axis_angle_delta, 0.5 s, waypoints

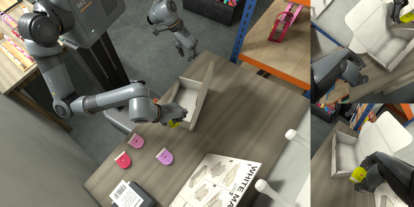R 529 -162 124, 5 -4 -100, 49 87 -1, 54, tips 16 12 124, 27 82 125, 6 82 125, -13 41 61. L 427 133 155, 0 -1 -100, -100 7 -1, 25, tips 17 -25 123, 25 -68 124, 6 -67 125, -13 -40 67. Base. Camera 741 -409 869, -37 32 -87, 82 55 -15

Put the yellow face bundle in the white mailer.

right position: -1.5 11.5 -1.7; rotation: -0.03 -0.05 1.00 5.4; gripper: 3.9; thumb: 0.0 0.5 0.0; index: 0.0 -0.1 0.0; middle: 0.0 -0.3 0.0; ring: 0.0 0.0 0.0
left position: 0.0 0.0 0.0; gripper: 2.5; thumb: 0.0 0.0 0.0; index: 0.0 0.0 0.0; middle: 0.0 0.1 -0.1; ring: 0.0 0.0 0.0
base: 0.0 0.0 0.0
